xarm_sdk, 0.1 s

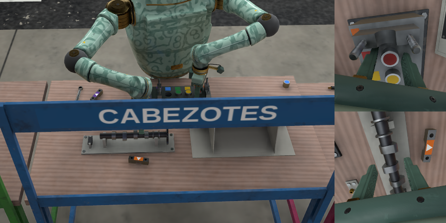R 497 -275 112, -1 0 -100, 96 -28 -1, 48. L 355 28 87, 0 0 -100, 80 -60 -1, 41. Base. Camera 1639 -571 1359, -67 24 -70, 32 95 1
right.set_servo_cartesian([496.9, -275.3, 111.9, -179.2, 0.3, 73.6])
right.set_gripper_position(369)
left.set_servo_cartesian([355.5, 27.9, 87.2, -179.6, 0.0, 53.4])
left.set_gripper_position(315)
base.move(0.0, 0.0, 0.0)

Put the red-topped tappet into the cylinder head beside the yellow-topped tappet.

right.set_servo_cartesian([496.9, -275.2, 111.9, -179.3, 0.3, 73.6])
left.set_servo_cartesian([355.7, 28.2, 99.7, -179.7, 0.0, 53.4])
base.move(0.0, -0.1, 0.0)
